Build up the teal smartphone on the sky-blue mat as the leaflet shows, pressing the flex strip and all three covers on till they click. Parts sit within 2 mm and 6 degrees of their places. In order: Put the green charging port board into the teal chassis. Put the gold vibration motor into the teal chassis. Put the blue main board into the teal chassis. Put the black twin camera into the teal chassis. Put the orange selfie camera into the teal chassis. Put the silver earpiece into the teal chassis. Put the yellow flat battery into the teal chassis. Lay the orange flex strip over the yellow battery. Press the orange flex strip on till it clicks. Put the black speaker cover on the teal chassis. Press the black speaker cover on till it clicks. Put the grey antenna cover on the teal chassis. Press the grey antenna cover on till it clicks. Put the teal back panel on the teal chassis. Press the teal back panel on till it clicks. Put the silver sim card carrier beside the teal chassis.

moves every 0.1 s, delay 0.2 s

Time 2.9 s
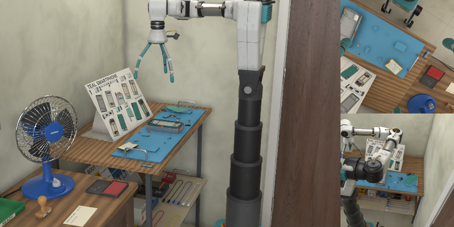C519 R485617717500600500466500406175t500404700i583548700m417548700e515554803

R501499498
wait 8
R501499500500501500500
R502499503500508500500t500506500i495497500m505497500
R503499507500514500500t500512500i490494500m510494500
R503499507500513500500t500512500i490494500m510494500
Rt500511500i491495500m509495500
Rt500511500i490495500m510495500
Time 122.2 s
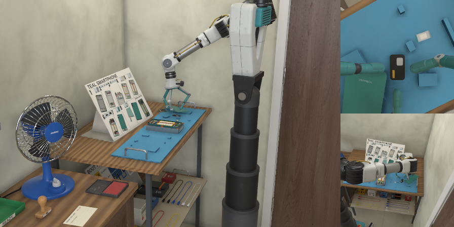C519 R507699831515598485403511476045t500472668i525514667m475514668e570576818

hold
hold
R501500498
R501502498
R501503498
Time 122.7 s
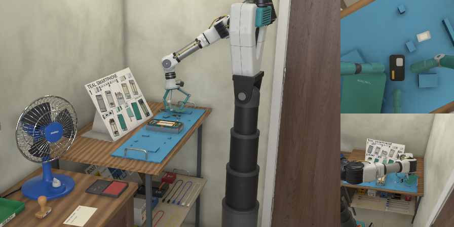C519 R507700831515597483404511476045t500472668i525514667m475514668e569577817

R501504499
R501504499
R501504499e494503497
R500504498e493502497
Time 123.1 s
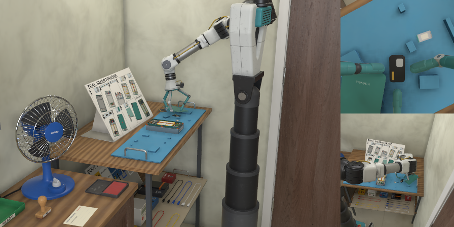C519 R507701831515597483404511476045t500472668i525514667m475514668e569578817

R500504499
R500504498
R501504498
R501504498
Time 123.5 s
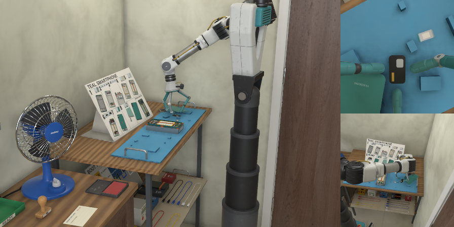C519 R507703831515597484404511476045t500472668i525514667m475514668e567578816

R501504498
R500503499
hold
hold
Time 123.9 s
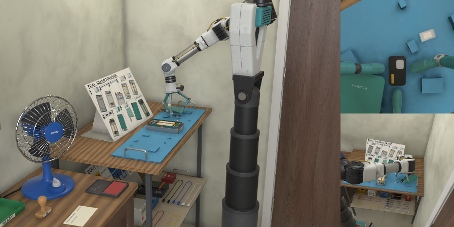C519 R507705831515597484404511476044t500472668i525514667m475514667e567579816

R501498498
Rm499501501
hold
Rm499501501
hold
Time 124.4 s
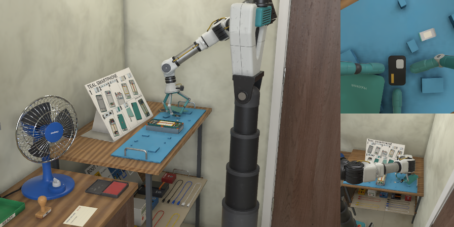C519 R507705831515598484404511476044t500472668i525514667m476514667e566579816

hold
R504499495
R507499491m499501501
R510499488
R511500487
R512500488
R511500488m501500501
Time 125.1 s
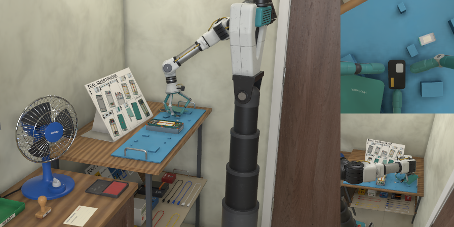C519 R509705829515598484404511476045t500472668i525514667m474515667e569579817

R508499491
R505498494m501499501
R503494497m501499501
R502490498m501499500
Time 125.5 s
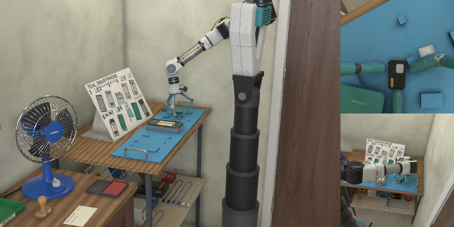C519 R512705826515598484404511476045t500472668i525514667m475515668e572578818

R501485499
R500483499
R500487498
R500492498
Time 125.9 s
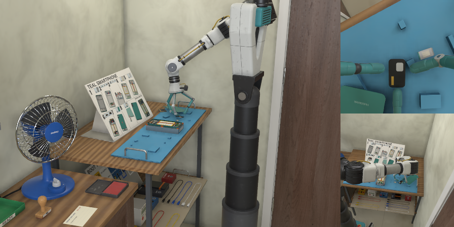C519 R512703825515597484404511476044t500472668i525514667m476514668e574577819

hold
hold
hold
R501498498500496501500m501499499
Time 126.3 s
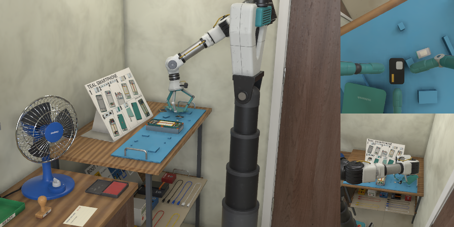C519 R512700825515597484404511476044t500472668i525514667m476514668e575575819

R501498498500490503500t500503499i497498499m504498498
R502498498500480506500t500501500i499499500m501499500
R503499497500470508500e510496503
R503499497501460511500
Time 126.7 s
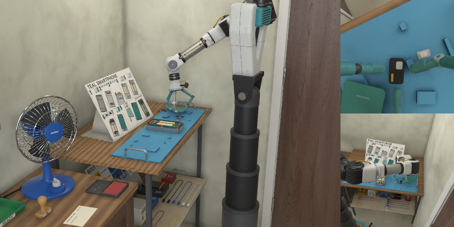C519 R512700825514598484405509469040t500473667i523514667m478513667e575575820

R503498496502452512500
R503498496503450512500
R503498496503451510500e516495503
R503499496503460508500e512496502
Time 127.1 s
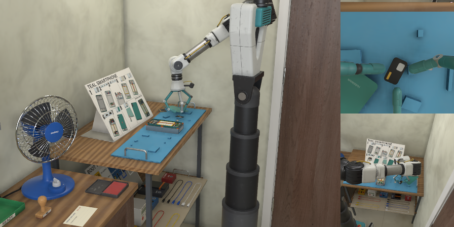C519 R513700825507599492434499425041t500473667i523513667m477513668e582573821

R501499497503469506500e507495502
R501501498502481504500
R501503498
hold
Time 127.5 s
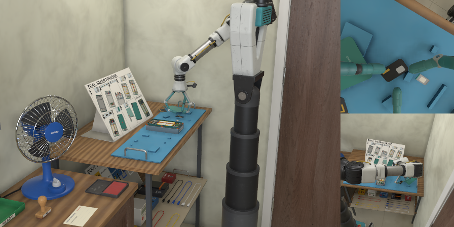C519 R513700825502600496466497406041t500473667i523513667m477513668e585572822

hold
hold
hold
hold
R501501499
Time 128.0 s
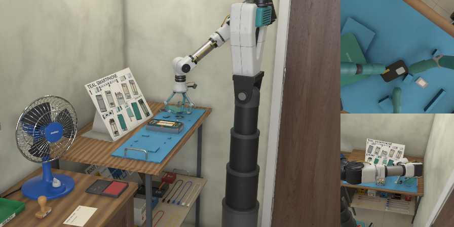C519 R513701825501600497471497404041t500473667i523513667m477513668e585572822

R501503499
R500504498500500499500
R500505498
R500505498
R500505499501500499500
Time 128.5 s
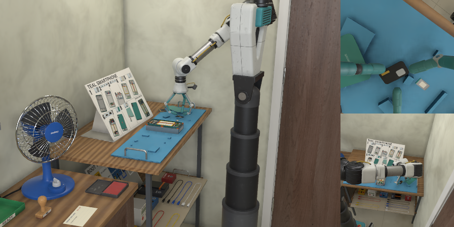C519 R513703825502600497471497404041t500473667i523513667m477513668e584572822

R500504499
R500504499
R501505498
R501505498
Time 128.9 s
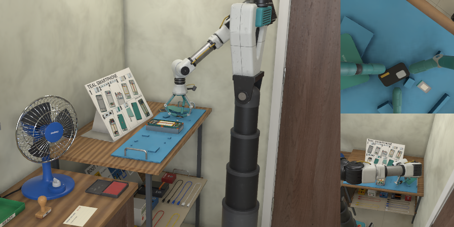C519 R513705825503600497471498404041t500473667i523513667m477513668e583574821

R501505498
R500504499
R500503499
hold
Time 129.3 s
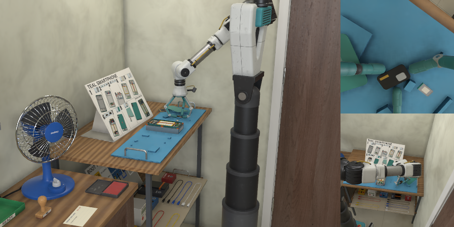C519 R513707825503600497471498404041t500473667i523513667m477513668e582575821

Rm499501500
R500499499500500500500t500502501i498499500m502499500
Rt500504501i496498500m504498500
hold
Rt500504500i496498500m504497500
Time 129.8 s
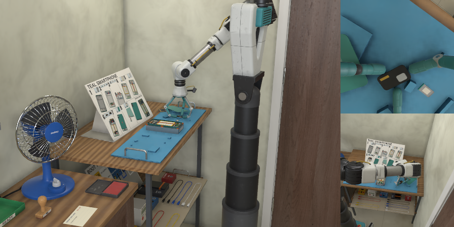C519 R513707825503600498471499404040t500474667i523513667m477513667e582575821

Rt500505500i496498500m504497500
Ri496498500
Rt500499500i500499500m501500500
R501495498t500501499i497498499m503499499
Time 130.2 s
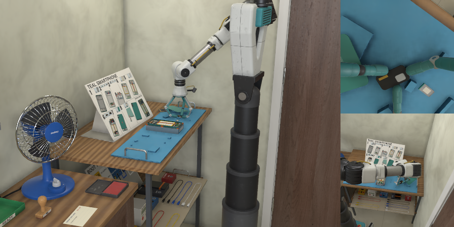C519 R513707825503600498471499404030t500478667i518511667m482510667e582575821

R501489498500499500500t500503498i495498497m505498497
R500477495500495500500m504497498
R500468489500488501500t500504499i496498498m504497498
R499468479499475501500
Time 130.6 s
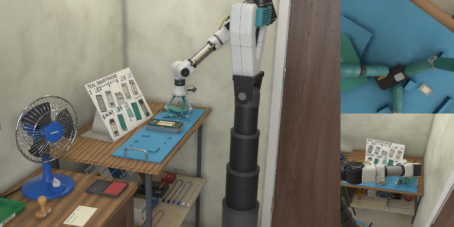C519 R513706825503600498471499404027t500479667i517509667m484510667e582574821

R497474469499462502500
R496484457499448502500e499490502
R495491449499439503500
R495496443498433503500
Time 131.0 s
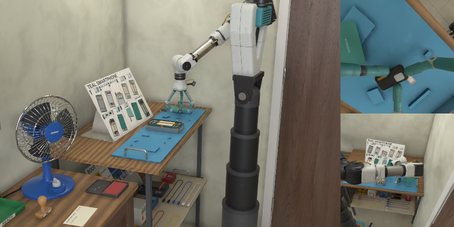C519 R513696819502600498494498400026t500480667i517509667m484510667e586570823

R495498441498431503500
R495499440499430504500
R495499441499431504500e481500497
R496499445499435504500e479498497
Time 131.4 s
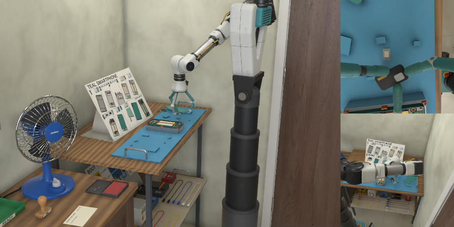C519 R511695802501600497563497422026t500480667i517509667m484510667e583569823

R496498452499441504500e480496497
R497498463500454503500
R498499473500467502500
R499501484500481502500
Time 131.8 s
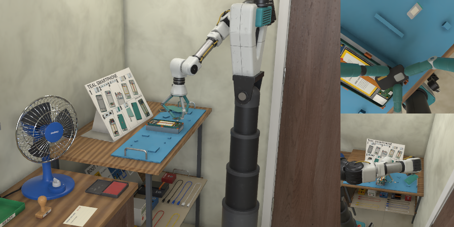C519 R509695784499600496599501487026t500480667i517509667m484510667e576569821

R500502492
R501502496
R501501499500499500500
hold
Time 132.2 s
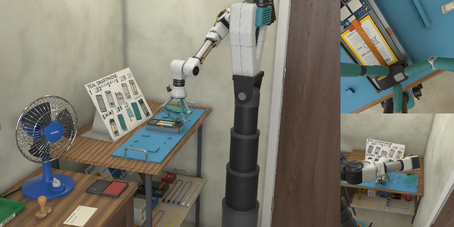C519 R509695777498600495599503517026t500480667i517509667m484510667e573569820

hold
hold
hold
R501500499502499501500
R502502499505498501500
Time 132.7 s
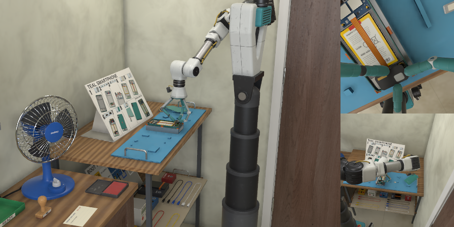C519 R509696777498600495598503518026t500480667i517509667m484510667e573569820

R503503500506497502500
R503504500507496502500
R502504500
R501504499
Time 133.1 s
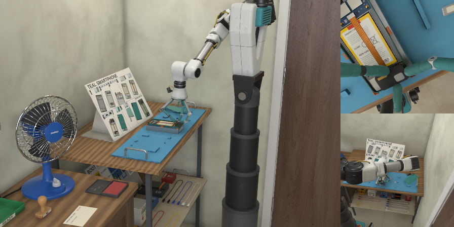C519 R509696778497600500598503520026t500480667i517509667m484510667e572570820

hold
hold
hold
hold
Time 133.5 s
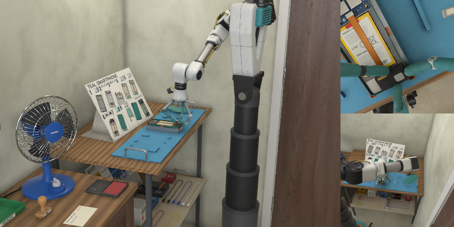C519 R509698778496600503597504522026t500480667i517509667m484510667e572571820

Rt500503498
Rt500501499i499500499m500499499
Rt500498500i503502500m497501500
Rt500496501i504503501m495502501
Rm495503501
Rm497502501
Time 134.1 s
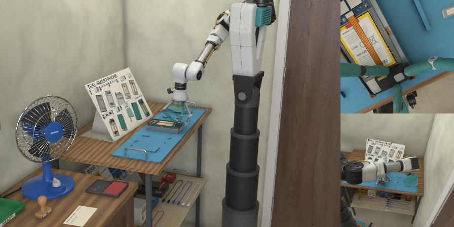C519 R509698778496600503597504522027t500479667i517510666m483510666e572571820

R501497499
R501493499
R501490499
R500490499
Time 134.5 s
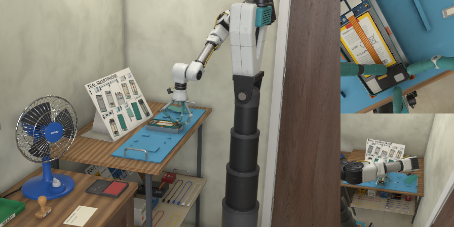C519 R509698778496600503597504522036t500476668i521512668m479512668e572571820

hold
hold
hold
hold
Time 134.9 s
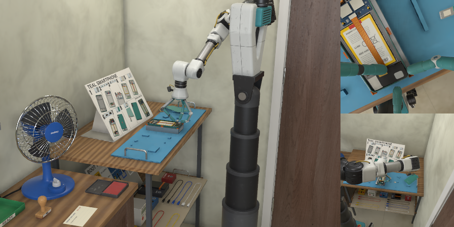C519 R509695778496600503597504522036t500476668i521512668m479512668e573570820

R500498496500500499500t500505500i496497500m504497500
R499499494499500498500t500511500i491494500m509494500
R497501493498500497500t500502499i498499499m502499499
R497504493497500497500t500504497i495497497m505497497
R497504494t500504500i497498500m503498500
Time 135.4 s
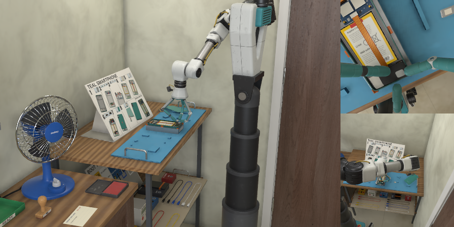C519 R509695778497600502598502522022t500484668i515508668m485509668e572570820

R499502496t500504501i497498501m503498501
R500500498500500499500t500503502i498499502m503499502
Rt500502499i497499499m503499499
Rt500501500i499500500m502499500
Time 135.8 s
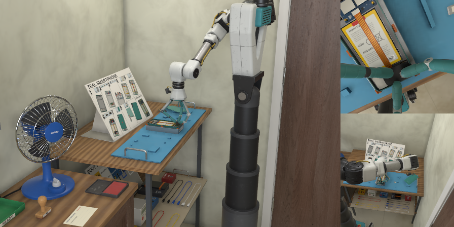C519 R508697776499600500598501522016t500486667i512507667m487507667e569570819

hold
R500500498
R501502499
R501505499
R501506499
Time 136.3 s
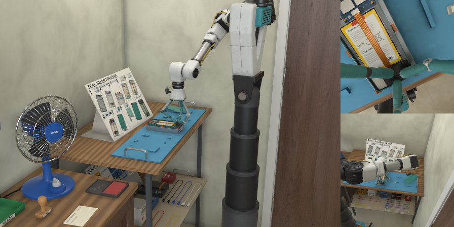C519 R509697776500600500598500522012t500488667i511506667m490506667e569570819

R500507498
R501507498
R501509499
R502511499t500498502i500499501m499500501
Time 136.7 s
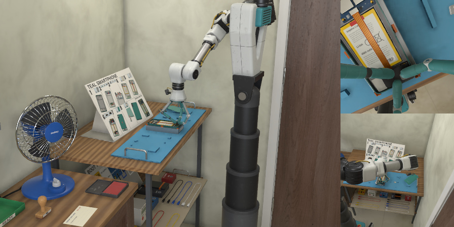C519 R508698776500600500598500522012t500488666i511507667m490506667e568571819

R502513499
R500499499500500500500t500501501i497497500m503497500
R501499499t500503499i494496498m506495498
Rt500505498i493495497m507495497
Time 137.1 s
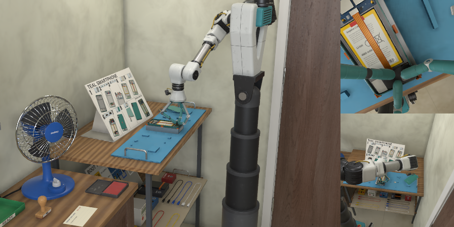C519 R508699776499600500598501522011t500490665i510507665m490507665e568572818

Ri494496497m505497497
hold
Rt500502500
R501498499t500495504i505503503m496504503
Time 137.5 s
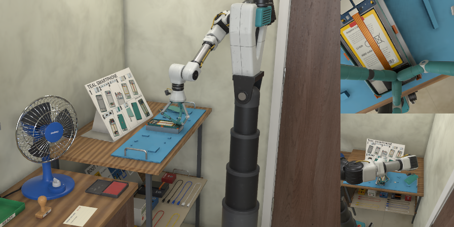C519 R508699776499600500598501522000t500493663i506503664m495502664e568572819

R502494498t500494504m495504504
R502488498i505503503
R501487498t500496502m498501501
R500490499t500499500
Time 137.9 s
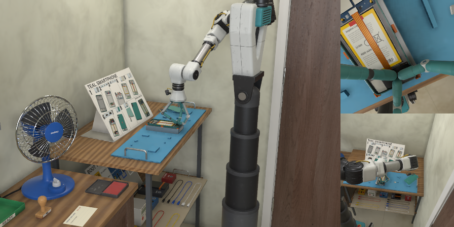C519 R508698776499600500598501522007t500490666i509505666m492505666e569571819

hold
Rt500501500
hold
hold
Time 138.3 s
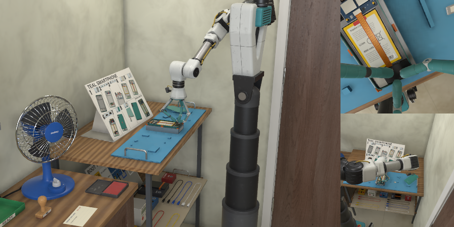C519 R509695776499600500598501522012t500487668i511506668m490506668e570570819

R500494502500505499500t500496500i503502500m496502500
R498488507500512499500t500491500i508505500m491505500
R496484516500524499500t500486500i512507500m487507500
R494483524500535500500t500487500i512507500m488507500
R492488533500548500500i508505500
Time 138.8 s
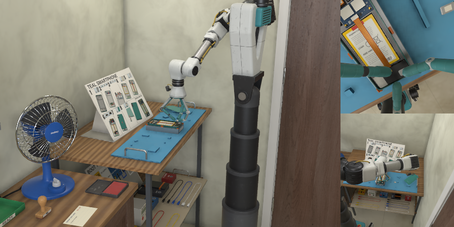C519 R508693778500600500599500514025t500481668i516509668m484509668e570569820

R491493540500557499500t500496500
R489497545501562498500e509499502
R488498547501564498500e505500501
R488499547501565499500e502502500
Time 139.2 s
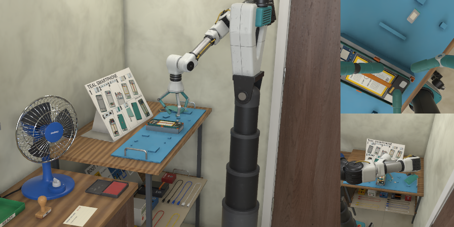C519 R505690789501600499592499460048t500470668i526515668m474515668e575568821

R488499547501565499500e503502500
R489499547501565499500
R488498548502565499500
R488498548502565498500
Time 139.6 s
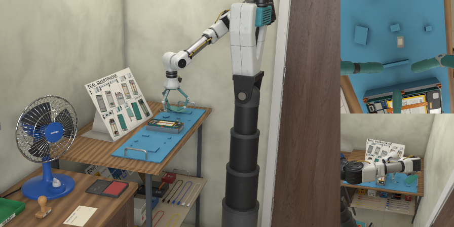C519 R501690805502600499540498408048t500469668i526515668m474515668e576569821

R489498547502565498500e490505497
R489499547502565498500e487504496
R488498547502565498500e485505494
R488498547503565498500e481507493
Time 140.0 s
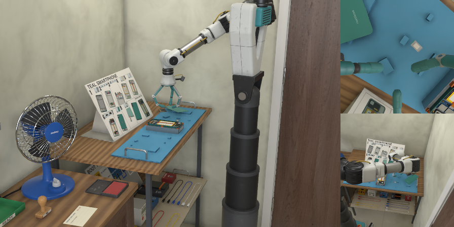C519 R496690824504600499458500409048t500469668i526515668m474515668e573570820

R489498547503566498500e477508492
R489498547503565498500e474509490
R489498546503564499500e472511488
R490498541503559499500e471512486
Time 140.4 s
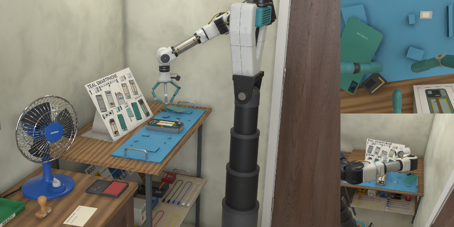C519 R493690838505600498411503454048t500469668i526515668m474515668e569572819

R492498535503552499500e471512485
R494498525503539499500
R496498517502527499500
hold
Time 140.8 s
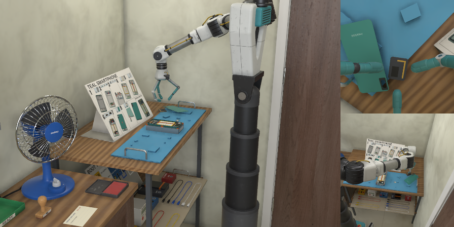C519 R489690852505600497402505519048t500469668i526515668m474515668e560575815

R500498503501507500500
R501498500501502500500
hold
hold
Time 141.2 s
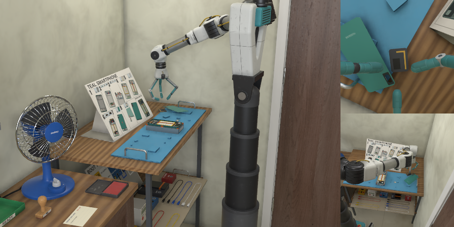C519 R488690855505600497407506536048t500469668i526515668m474515668e555577812

hold
hold
hold
R502497497
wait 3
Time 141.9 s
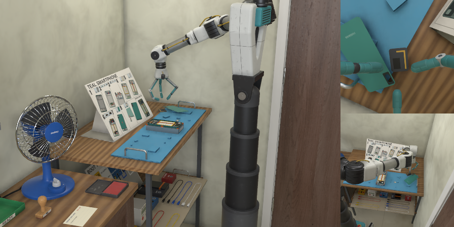C519 R488690855505600498407506536048t500469668i526515668m474515668e556577812

hold
R501500498e498512497
R500507498e503530494
R501517498e506550491
R502525498e505561488
